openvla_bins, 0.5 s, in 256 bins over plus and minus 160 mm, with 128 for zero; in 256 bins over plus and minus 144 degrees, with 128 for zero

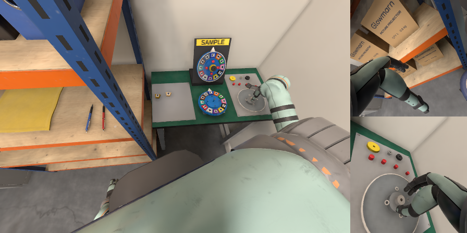R 426 -107 684, -4 45 89, 64 -68 37, 34, tips 13 16 105, 20 62 105, 6 63 105. L -313 404 704, -4 45 89, 42 82 -40, 81, tips 13 10 103, 18 -89 104, 3 -90 105. Base. Camera 903, 4 -45 -89

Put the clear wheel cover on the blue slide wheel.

128 133 140 128 128 128 108 128 128 128 128 128 128 128 128 128 128 128 128 128 128 128 255 128 128 128 128 128 128 128 128 128 128 128 128
